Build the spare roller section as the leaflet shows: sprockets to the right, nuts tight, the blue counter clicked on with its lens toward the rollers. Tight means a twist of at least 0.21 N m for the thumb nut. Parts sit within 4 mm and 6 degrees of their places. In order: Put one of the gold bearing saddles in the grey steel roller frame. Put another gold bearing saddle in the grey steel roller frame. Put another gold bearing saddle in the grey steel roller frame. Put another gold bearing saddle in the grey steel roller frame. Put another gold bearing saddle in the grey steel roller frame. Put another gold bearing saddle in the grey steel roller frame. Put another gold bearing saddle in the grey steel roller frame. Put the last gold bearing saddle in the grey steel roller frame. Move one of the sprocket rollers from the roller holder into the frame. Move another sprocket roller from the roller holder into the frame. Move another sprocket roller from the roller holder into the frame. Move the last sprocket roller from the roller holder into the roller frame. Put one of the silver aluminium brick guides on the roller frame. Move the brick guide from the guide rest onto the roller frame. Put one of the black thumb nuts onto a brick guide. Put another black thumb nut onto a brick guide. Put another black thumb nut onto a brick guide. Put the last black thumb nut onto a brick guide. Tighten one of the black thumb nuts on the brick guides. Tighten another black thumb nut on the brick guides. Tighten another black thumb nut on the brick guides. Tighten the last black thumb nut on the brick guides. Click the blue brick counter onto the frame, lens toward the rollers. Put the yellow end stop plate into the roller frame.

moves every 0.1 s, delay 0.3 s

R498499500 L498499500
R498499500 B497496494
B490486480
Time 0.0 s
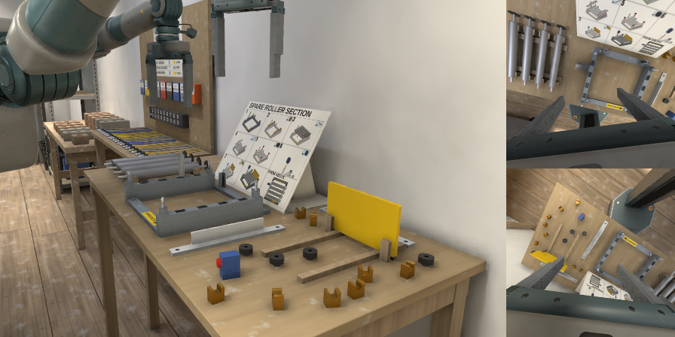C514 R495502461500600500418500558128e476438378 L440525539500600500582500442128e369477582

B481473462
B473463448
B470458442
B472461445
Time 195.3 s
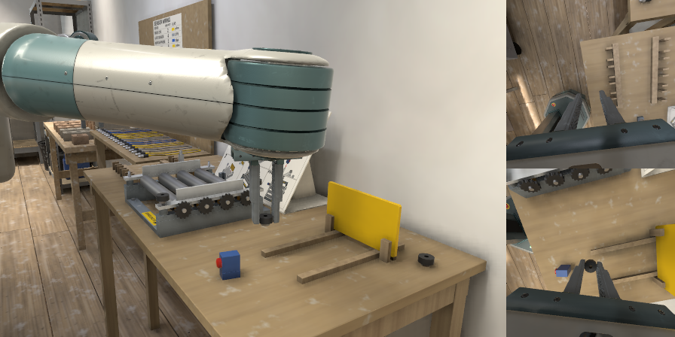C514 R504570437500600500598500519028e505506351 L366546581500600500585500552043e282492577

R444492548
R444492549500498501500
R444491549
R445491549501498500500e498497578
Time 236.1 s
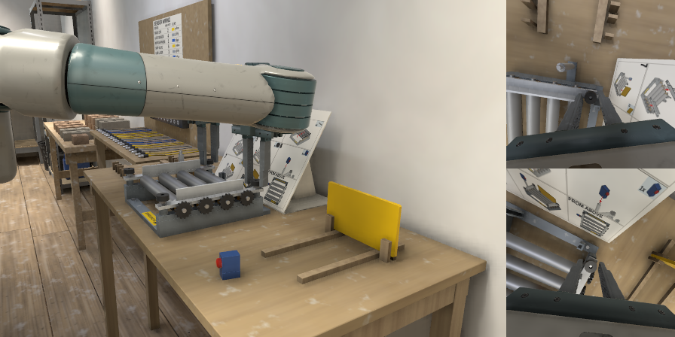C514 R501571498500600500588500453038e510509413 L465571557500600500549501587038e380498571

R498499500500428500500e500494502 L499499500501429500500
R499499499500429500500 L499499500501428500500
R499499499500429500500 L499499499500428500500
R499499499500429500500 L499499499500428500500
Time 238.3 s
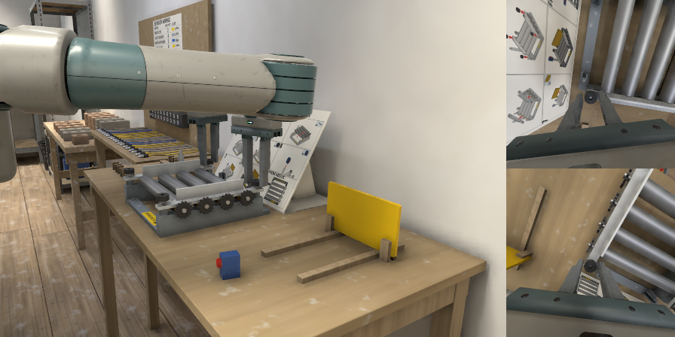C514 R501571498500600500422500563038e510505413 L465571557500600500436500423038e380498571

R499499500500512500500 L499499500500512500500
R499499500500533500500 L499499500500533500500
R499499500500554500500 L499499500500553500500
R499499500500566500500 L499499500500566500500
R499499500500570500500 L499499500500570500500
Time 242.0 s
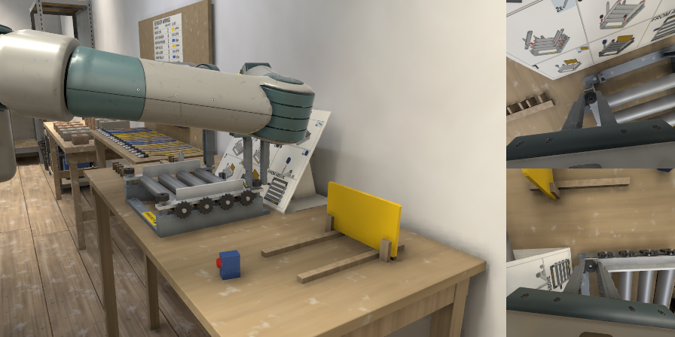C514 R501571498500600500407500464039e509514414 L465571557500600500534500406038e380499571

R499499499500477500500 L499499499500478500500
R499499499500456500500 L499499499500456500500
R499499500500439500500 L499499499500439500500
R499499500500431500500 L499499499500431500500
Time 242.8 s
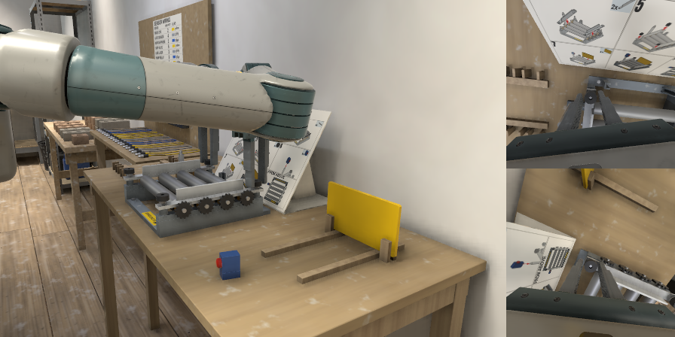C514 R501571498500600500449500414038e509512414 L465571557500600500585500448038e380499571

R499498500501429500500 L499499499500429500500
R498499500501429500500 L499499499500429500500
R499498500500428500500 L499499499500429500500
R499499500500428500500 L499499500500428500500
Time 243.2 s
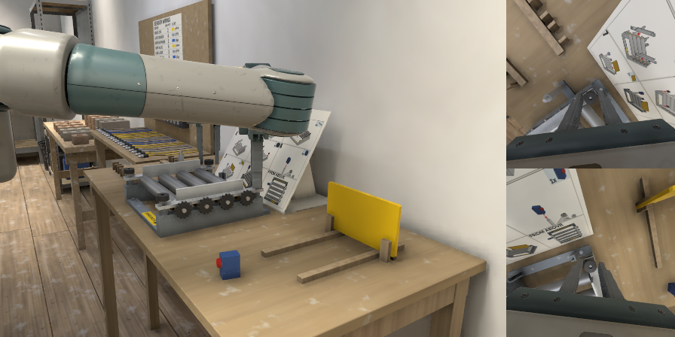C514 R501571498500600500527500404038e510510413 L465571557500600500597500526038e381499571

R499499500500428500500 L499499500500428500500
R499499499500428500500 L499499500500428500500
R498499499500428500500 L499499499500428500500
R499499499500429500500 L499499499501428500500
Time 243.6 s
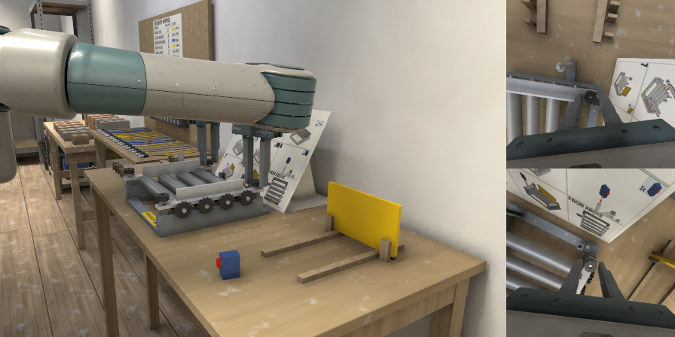C514 R501571498499600500588501453038e510509413 L465571557500600500549501587038e381499571

R499499500500429500500 L499499499501428500500e502498499
R499499500500429500500 L499499500501429500500
R499499500500428500500 L499499500500429500500
R499499499500428500500 L498499500500429500500
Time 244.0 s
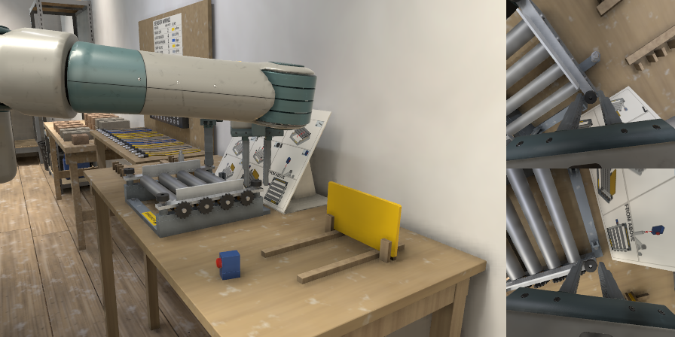C514 R501571498500600500595501531038e510508413 L465571557500600500470500596038e380499571

R499499499500428500500 L498499500500428500500
R499499499500428500500 L498499499500428500500
R499498499500428500500 L499499499500428500500
R499498500500428500500e500494502 L499499499500428500500
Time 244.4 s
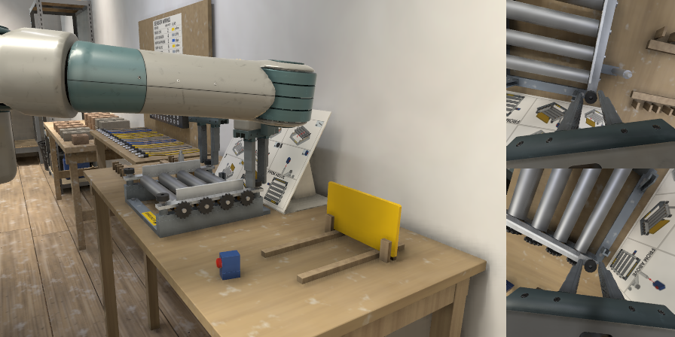C514 R501571498500600500544500590038e510507413 L465571557500600500411500545038e380498571

R499499500500429500500 L499499500500428500500e503497498
R499499500500432500500 L499499500500432500500
R499499499500451500500 L499499500500451500500
R499499499500472500500 L499499499500473500500
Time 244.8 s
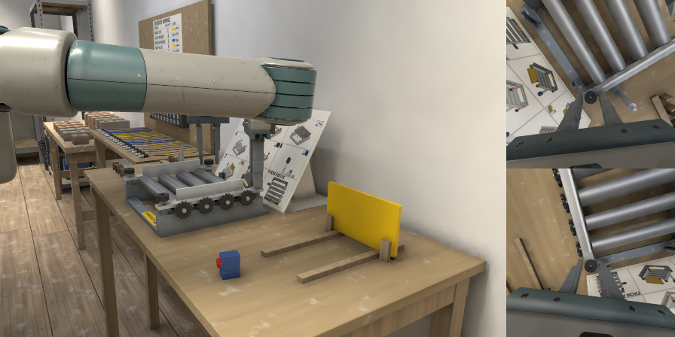C514 R501571498500600500465500594038e510505413 L465571557500600500406500467038e380498571

hold
hold
hold
hold
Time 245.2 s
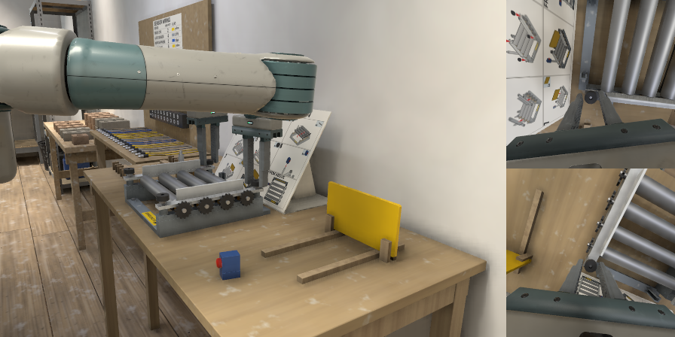C514 R501571498500600500423500563038e510504413 L465571557500600500435500424038e380497571

R499499500500500500482 L499499499500500500481
hold
L499499500
hold
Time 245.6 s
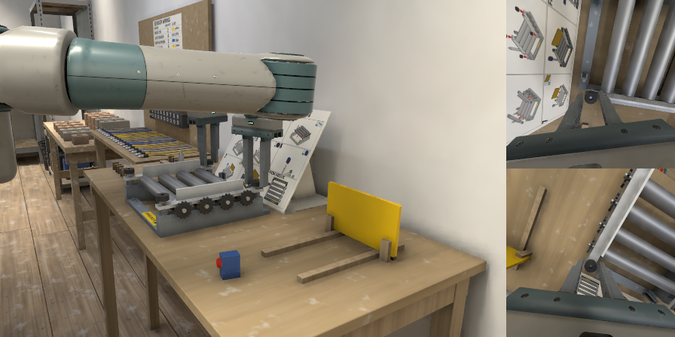C514 R501571498500600500422500562038e510504413 L465571557500600500436500423035e380497571

R499499500500512499500 L499499500500512500500
R499499500500534500500 L499499500500533500500
R499499499500554500490 L499499500500554500500
R499499499500566500500 L499499500500566500500
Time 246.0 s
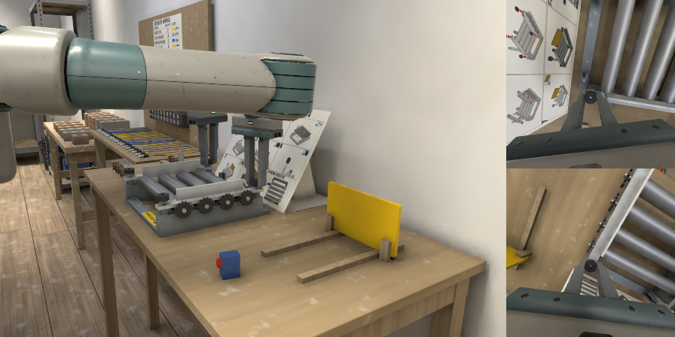C514 R501571498500600500423500564027e510504413 L465571557500600500434500425028e380497571

R499499499500570500500 L499499500500570500500
R499499500500572500500 L499499500500571500500
R499499500500572500500 L499499500500571500500
R499499500500572500500 L499499500500572500500
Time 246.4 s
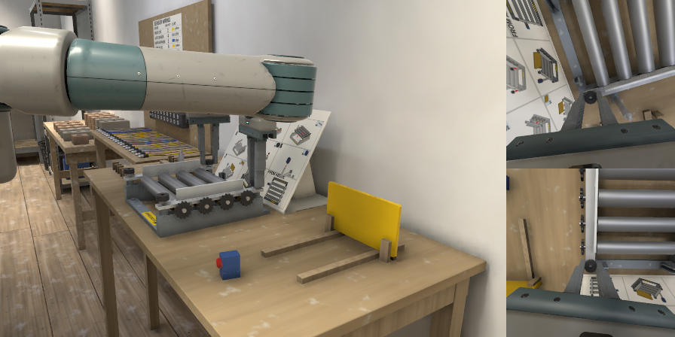C514 R501571498500600500478500598027e510506413 L465571557500600500402500480028e380498571

R499499500500572500500 L499499500500572499500
R499499500500572500500 L499499500500572499500
R499499500500572500500 L499499499500571500500
R499499500500571500500 L499499499500571500500
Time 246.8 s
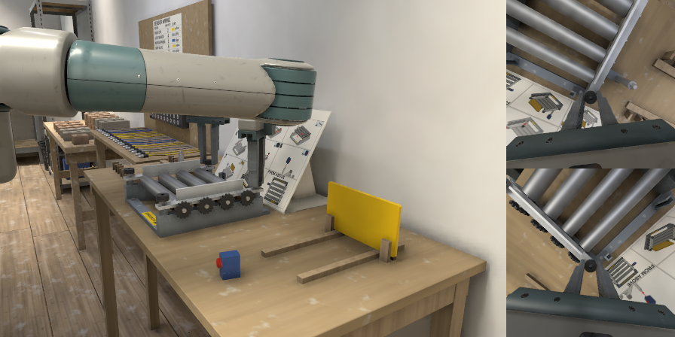C514 R501571498499600500547500589027e510507413 L465571557500600500412500548028e380498571

R499499500500571500500e499503503 L499499499500572500500
R499499500500571500500 L499499499500572500500
R499499500500572500500 L499499499499572500500
R499499500500572500500 L499499500499572500500
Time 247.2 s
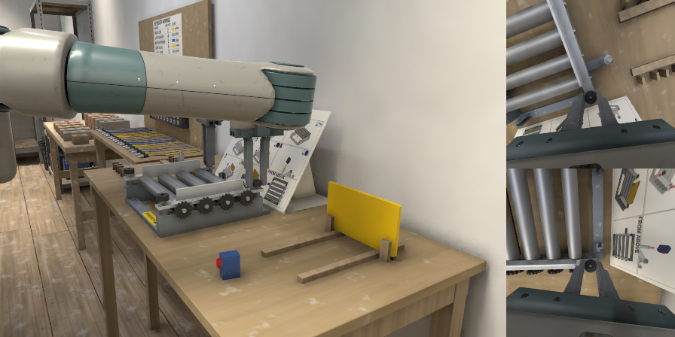C514 R501571498499600500598500518027e510508413 L465571557500600500483500599028e380499571

R499499500500572500500 L499499500499572500500
R499499500500572500500 L499499500499572500500
R499499500500572500500e499504503 L499499500500572500500
R499499500500572500500 L499499500500572500500
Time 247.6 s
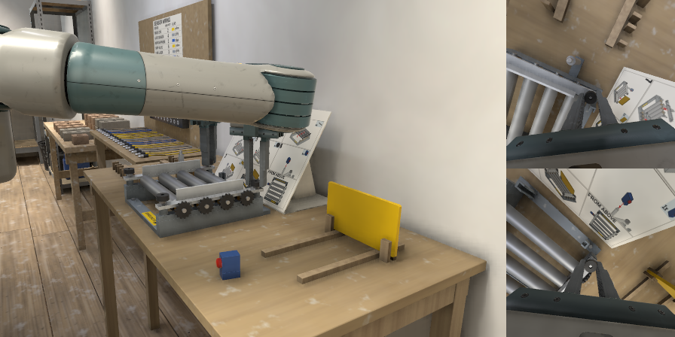C514 R501571498500600500581500442027e510509413 L465571557500600500560500580028e380499571

R499499500500572500500 L499499500500572500500
R499499500500572500500 L499499500500571500500
R499499500500572500500 L499499500500571500500e504499498
R499499500500572500500 L499499500500571500500
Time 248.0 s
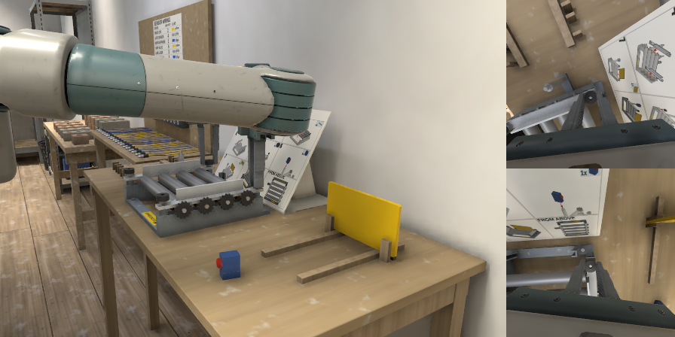C514 R501571498500600500514500401027e509511413 L465571557500600500599500512028e380499571

R499499500500571500500 L499499500500572500500
R499499500500571500500 L499499500500572500500
R499499500500560500500e499503502 L499499500500560500500
R499499500500539500500 L499499500500539500500
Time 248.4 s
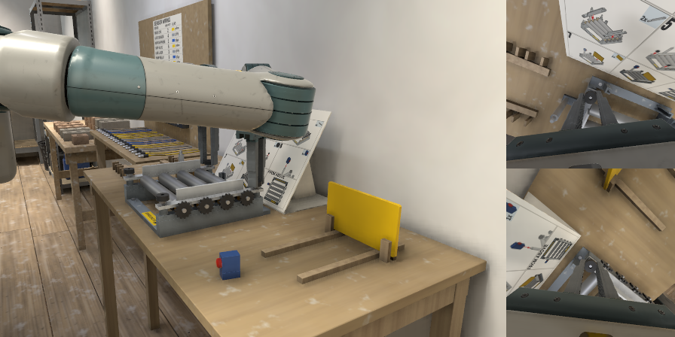C514 R501571498500600500446500416027e509512413 L465571557500600500584500446028e380499571

hold
hold
hold
hold
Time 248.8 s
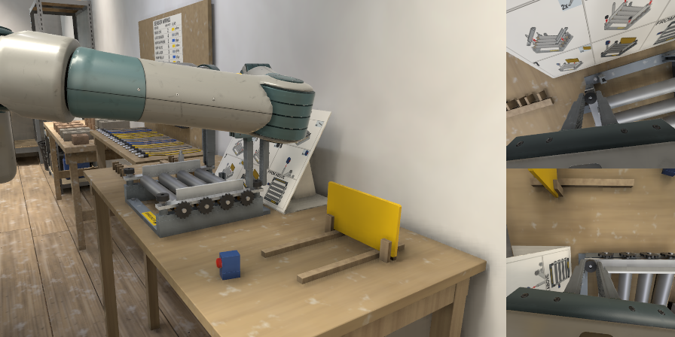C514 R501571498500600500407500463027e509513414 L465571557500600500535500406028e381499571

R499499500500500500511 L499499500500500500510
hold
hold
hold
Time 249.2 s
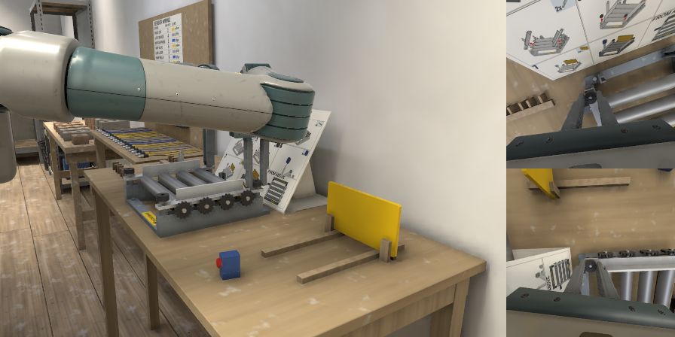C514 R501571498500600500407500464027e509513414 L465571557500600500534500406029e381499571

R499499499500496499500 L499499499500496500500
R499499499500477499500 L499499499500477500500
R499499499500455500500 L499499499500455500500
R499499499500438500500 L499499499500438500500
R499499499500430500500 L499499499500430500500
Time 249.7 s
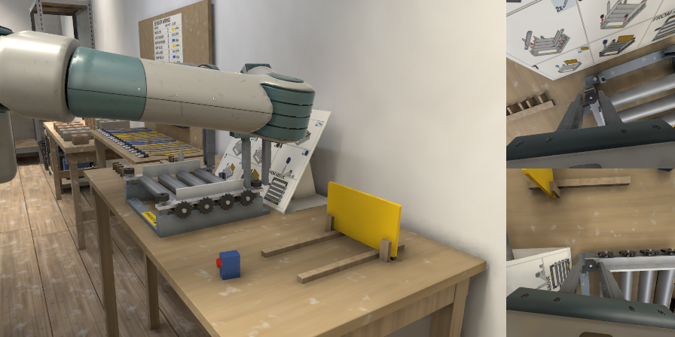C514 R501571498500600500407500462038e509513414 L465571558500600500536500407038e381499571

R499499499500428500500 L499499499500427500500
R499498500500427500500 L498499499500427500500e502499499
R499498500500427500500 L498499500500427500500
R499499500500426500500 L499499500500427500500
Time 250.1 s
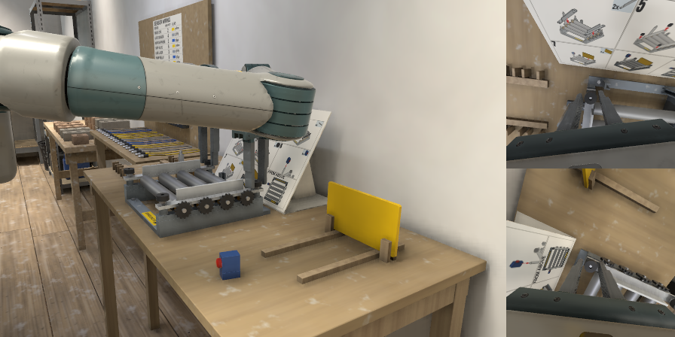C514 R501572498500600500442500419038e509512413 L465571557499600500580500440038e381499571

R499499499500426500500 L499499500500427500500
R499499499500427500500 L499499499501427500500
R499499499500427500500 L499499499501427500500
R499499500500427500500 L499499499501427500500
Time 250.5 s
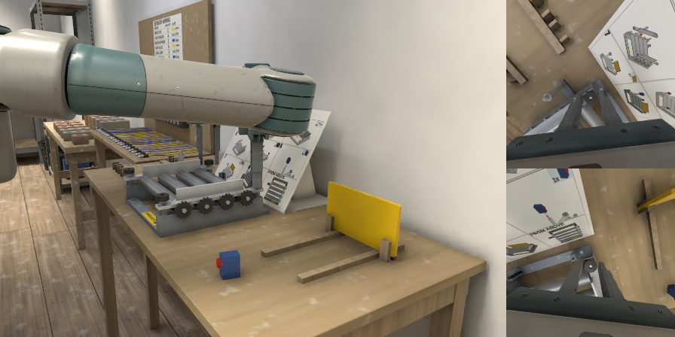C514 R501571498500600500530500405038e509510413 L465571557499600499596501528038e381499571

R499499500500427500500 L499499500500427499500
R499499500500427500500 L499499500500427499500
R498499500500427500500 L499499500500426499500e500499500
R498499500500427500500 L499499499500426500500
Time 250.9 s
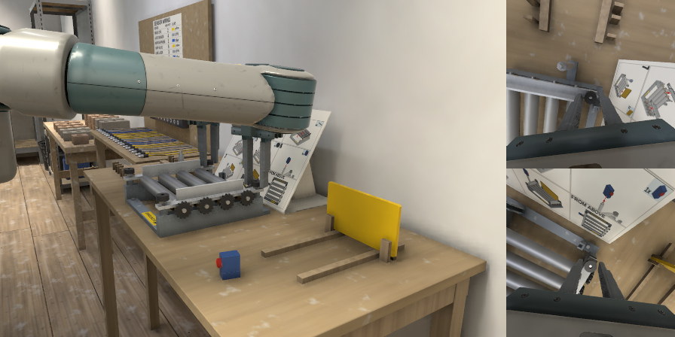C514 R501571498500600500590500457038e510509413 L465571557499600500545500589038e381499571

R499499499500426500500 L499499499500427500500
R499499499500426500500 L499499499500427500500
R499499499500427500500e500494502 L499499500500427500500
R499498499500427500500 L499499500500427500500
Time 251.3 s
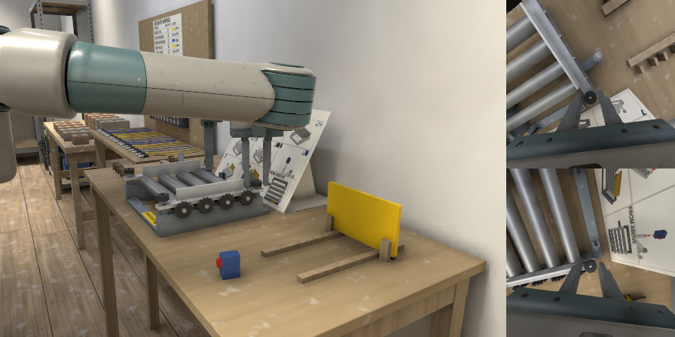C514 R501571498500600500593500537038e510508413 L465571557500600500464500593038e380498571

R499498499500427500500 L499499500500427500500
R499498500500427500500 L498499499500427500500
R499499500499427500500 L499499499500427500500
R499499500499427500500 L499499499500427500500
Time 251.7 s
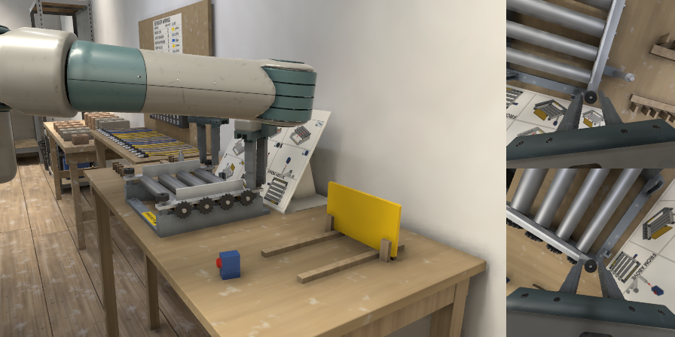C514 R501571498500600500536500593038e510506413 L465571557500600500407500538038e380498571

R499499500500426500500 L499499500500427500500
R499499499500430500500 L499499500500430500500e504499498
R499499499500449500500 L498499499500449500500
L499499499
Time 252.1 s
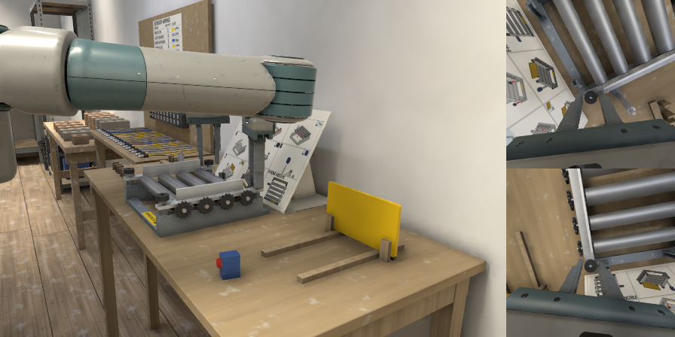C514 R501571498500600499456501590038e510505413 L465571557500600500409501458038e380498571

hold
L499499500
hold
hold
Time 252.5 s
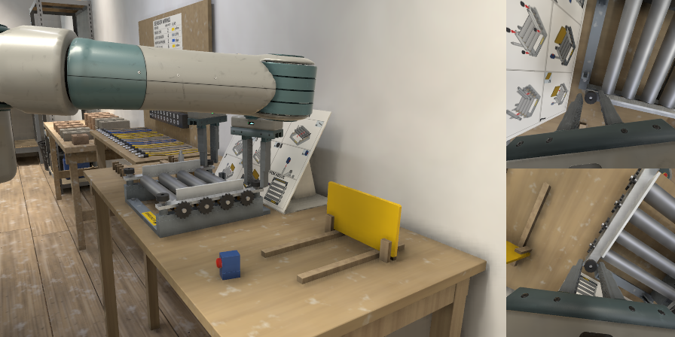C514 R501571498500600500416500554038e510505413 L465571557500600500444501417038e380498571

R499499500500500500481 L499499499500500500481
hold
hold
R499499499
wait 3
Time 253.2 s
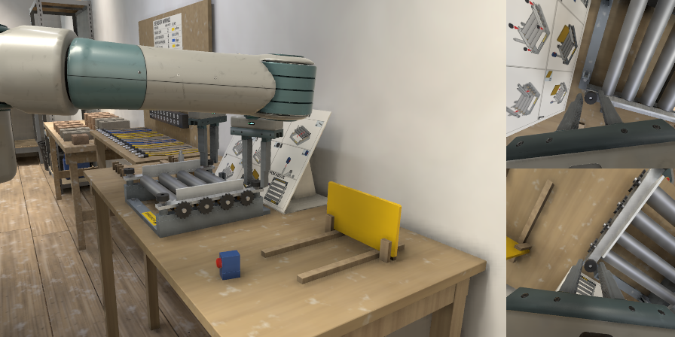C514 R501571498500600499416500554028e510505413 L465571557500600500444500417030e380498571

hold
R499499499500511500500 L498499500500511500500
R499499499500532500500 L498499500500532500500
R499499499500551500500 L498499500500551500500
R499499499500563500500 L499499500500563500500
R499499499500567500500 L499499500500566500500
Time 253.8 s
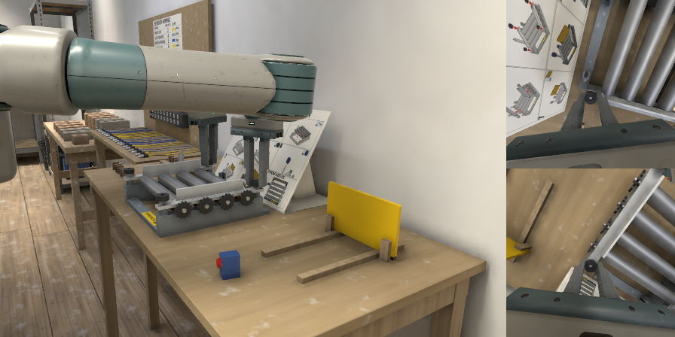C514 R501571498500600499419500558028e510505413 L465571557500600500440500420029e380498571

R499499499500568500500 L499499500500568500500
R498499499500568500500e500501501 L499499500500568500500
R498499500500568500500 L499499500500568500500e503500499
R498499500500568500500 L499499500500568500500
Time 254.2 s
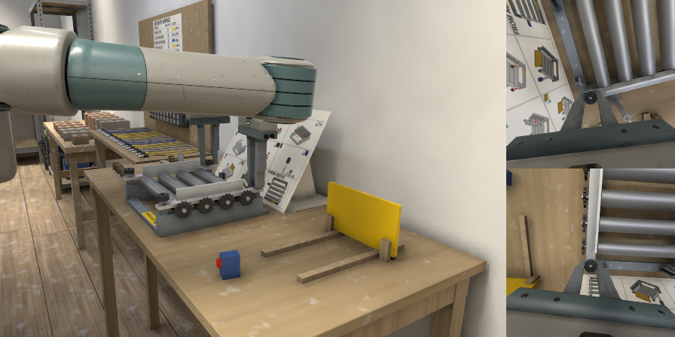C514 R501571498500600499464500593028e510506413 L465572557500600500406500466029e380498571

R498499500500568500500 L499499500500568500500
R498499500500568500500 L499499500500568500500
R499499500500568500500 L500499500500568500500
R499499500500568500500 L500499500500569500500
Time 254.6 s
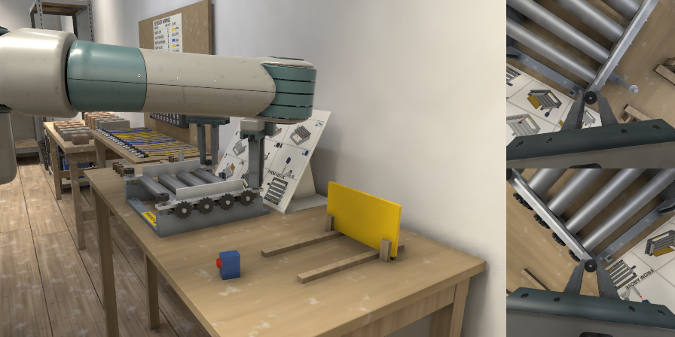C514 R501572498499600500539501592028e510506413 L465572557500600500409500541029e380498571

R499499500500568500500 L500499500500569500500
R499499500500568500500 L500499500500569500500
R499499500500568500500 L500499500500568500500
R499499500500568500500 L500499500500568499500
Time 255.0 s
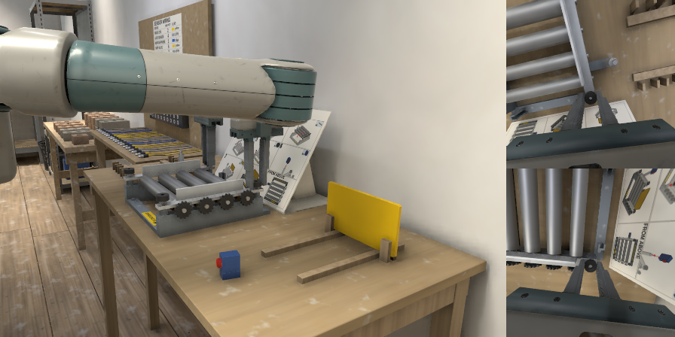C514 R501572498499600500595501531028e510507413 L464572557500600500472500596029e380499571

R499499500500568499500 L500499499500568499500
R499499500500569499500 L500499499499568500500
R499499500500569499500 L499499499500568500500
R499499500500568500500 L499499499499568500500
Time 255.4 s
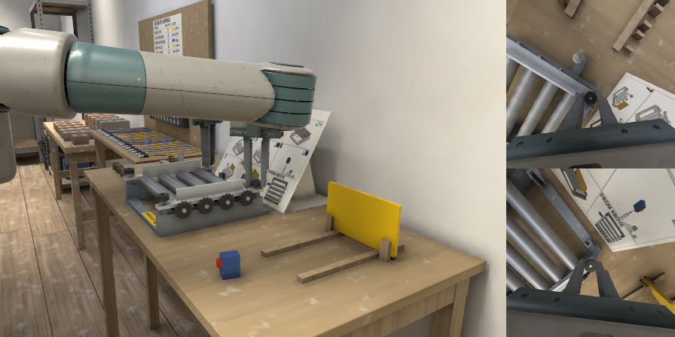C514 R501572498499600500590501457028e510509413 L464572557500600500546500589029e380499571

R499499500500568500500 L499499499499568500500
R499499500500562500500 L499499499499563500500
R499499500500553500500 L499499499500553500500
R499499500500544500500 L499499499500544500500
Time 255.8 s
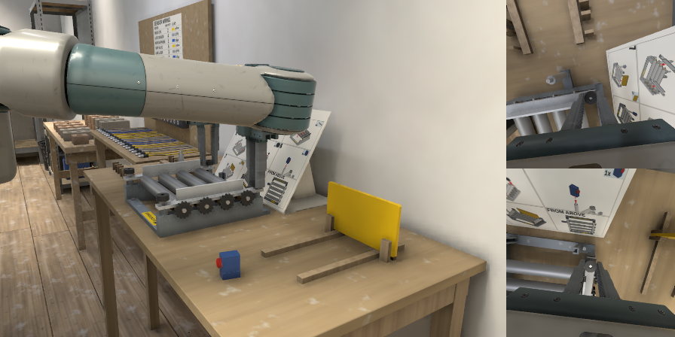C514 R501572498500600500535500406028e509511413 L465572558500600500595500532029e380499571

R499499500500538500500 L499499499500538500500e504497498
R499499500500536500500 L499499499500536500500
R499499500500535500500 L499499499500535500500
R499499500500535500500 L499499499500535500500
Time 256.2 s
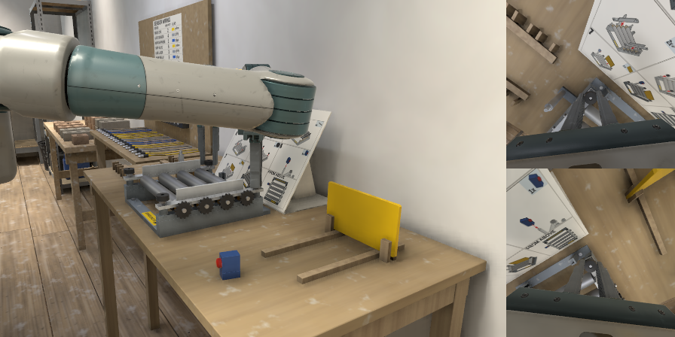C514 R501572498500600500482500402028e509512413 L465572558500600500598500479029e380500571

R499499500500535500500 L499499500500535500500
R500499499500530500500 L499499500500529500500
R500499499500520499500 L499499500500519500500
hold
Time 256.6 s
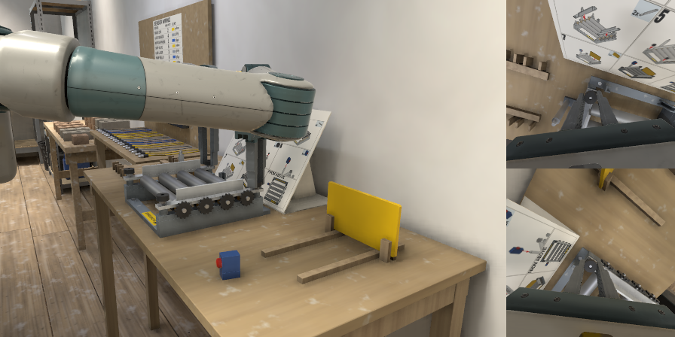C514 R501572498500600500442500419028e509513414 L465572557500600500579500438029e381499571

L499499499500503500490
hold
hold
hold
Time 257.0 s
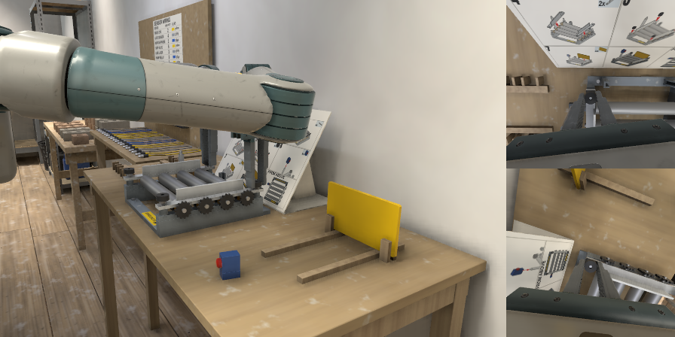C514 R501572498500600500426500433029e509513414 L465572557500600500565500424027e381499571

hold
R499499500501501500510 L499499499500501500511
R499499500501501500509
hold
R499499499500500500500
L498499500500488500500
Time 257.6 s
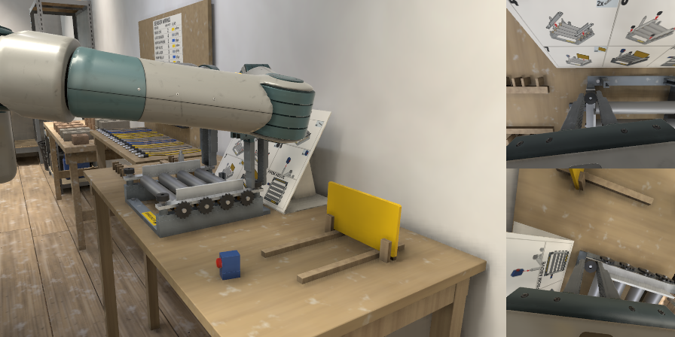C514 R501572498501600500425500434038e509513413 L465572557500600500564500423038e381499571

L498499500500468500500
L499499500500460500500
L499499500500469500500
hold
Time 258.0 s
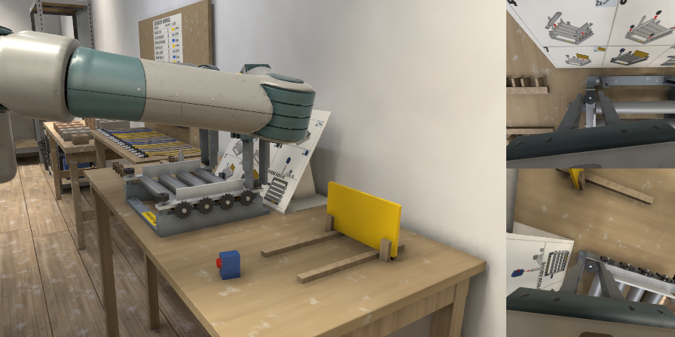C514 R501572498500600500425500434038e509513413 L465572557499600500568500427038e381499571

R499499500
hold
hold
L499499499500500500481
